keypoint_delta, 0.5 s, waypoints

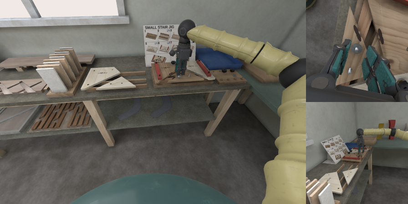R 171 405 689, 1 100 0, -11 0 99, 36. Base. Head -2 45. Camera 495, 0 71 71, 100 0 0

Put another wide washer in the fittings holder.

R502532499498499507500500492 B500500500
